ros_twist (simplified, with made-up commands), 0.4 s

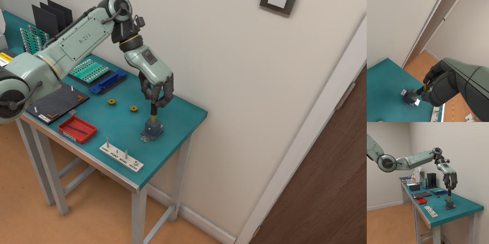R 617 -297 149, 0 0 -100, -26 -97 0, 21, tips 19 36 148, 30 76 150, 8 77 149, -13 51 69. Camera -31 -483 702, 72 10 -69, 25 -96 13

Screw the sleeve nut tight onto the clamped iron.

twist: {linear: {x: -0.002, y: 0.000, z: -0.001}, angular: {x: 0.01, y: 0.02, z: 1.45}}
gripper: {position: 0.023}
thumb: {thumb_x: -0.001, thumb_y: -0.001, thumb_z: 0.002}
index: {index_x: 0.003, index_y: 0.002, index_z: 0.000}
middle: {middle_x: 0.000, middle_y: 0.000, middle_z: 0.000}
ring: {ring_x: 0.000, ring_y: -0.006, ring_z: 0.015}
